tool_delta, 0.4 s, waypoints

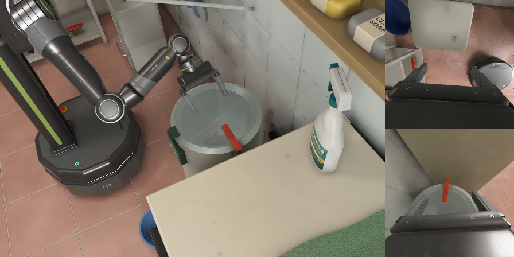R -66 933 798, 38 75 -54, -82 0 -57, 110. L -596 927 1792, 0 100 0, 39 0 -92, 110. Camera 1696, -10 80 59, 99 13 0

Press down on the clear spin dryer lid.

done
